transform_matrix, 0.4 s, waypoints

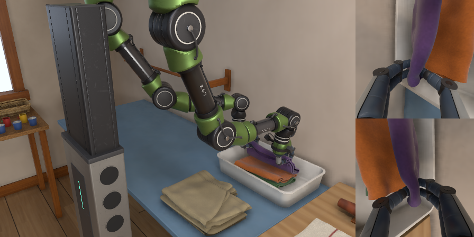R 641 -239 123, 58 13 -80, 81 0 59, 5, tips 0 -10 143, 12 12 146, -12 12 146. L 641 -52 123, 59 -14 -80, -81 0 -59, 8, tips 0 11 144, 12 -13 147, -12 -14 146. Base. Camera -433 -927 811, 54 75 -38, 80 -60 -3
right matrix: -0.080 0.807 0.585 0.641 0.991 0.000 0.135 -0.239 0.109 0.590 -0.800 0.123; gripper: 0.005; thumb: 0.000 -0.010 0.143; index: 0.012 0.012 0.146; middle: -0.012 0.012 0.146
left matrix: -0.083 -0.805 0.587 0.641 -0.990 0.000 -0.140 -0.052 0.113 -0.593 -0.797 0.123; gripper: 0.008; thumb: 0.000 0.011 0.144; index: 0.012 -0.013 0.147; middle: -0.012 -0.014 0.146
base: 0.000 0.000 0.000

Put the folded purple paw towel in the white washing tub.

right matrix: -0.063 0.886 0.459 0.610 0.991 0.001 0.134 -0.239 0.119 0.463 -0.878 0.092; gripper: 0.000; thumb: 0.000 -0.002 0.140; index: 0.012 0.003 0.143; middle: -0.012 0.003 0.143
left matrix: -0.064 -0.886 0.459 0.610 -0.990 -0.001 -0.141 -0.052 0.125 -0.464 -0.877 0.093; gripper: 0.000; thumb: 0.000 0.002 0.140; index: 0.012 -0.003 0.142; middle: -0.012 -0.005 0.142
